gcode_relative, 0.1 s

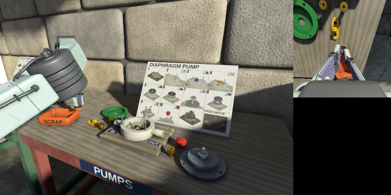R 777 180 114, 0 -1 -100, -99 -10 0, 9. Base. Camera 322 -442 372, 82 47 -33, 49 -87 -1

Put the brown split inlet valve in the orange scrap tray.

G91 G1 X-4.2 Y24.4 Z-3.4 A0.4 B0.0 C2.6 S6.8
